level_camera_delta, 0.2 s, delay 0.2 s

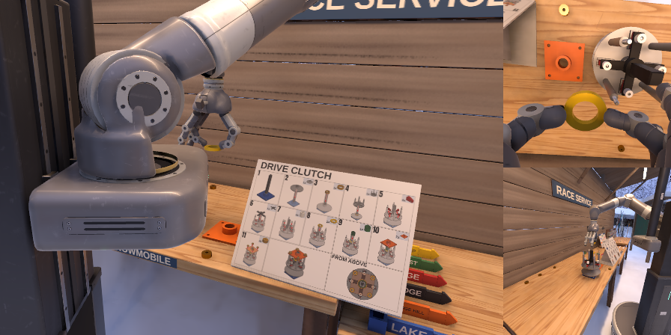R -112 220 1013, -1 100 1, -94 -1 35, 43, tips 0 -36 159, 30 95 177, 0 30 161, -30 95 176. Base. Camera 496, 1 27 96, 100 -5 0

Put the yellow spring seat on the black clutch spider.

R398516505500503501485t500505498i500500500m500492497r500500500
